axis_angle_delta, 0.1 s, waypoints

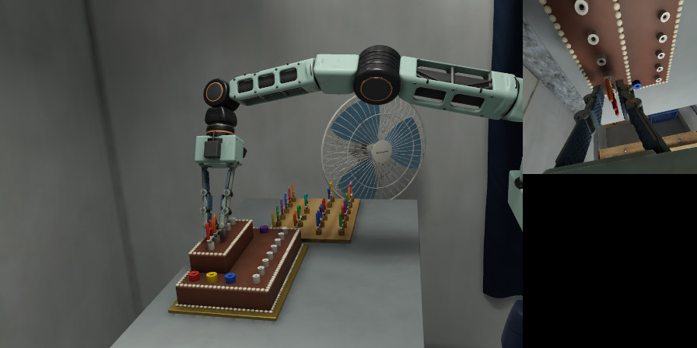R 722 142 153, 0 44 -90, -100 0 0, 24. Base. Camera 302 1108 539, 29 -92 -27, -96 -28 -8

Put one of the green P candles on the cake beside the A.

position: -0.7 -1.2 4.0; rotation: 0.75 -0.19 0.64 0.6
base: 0.0 0.0 0.0
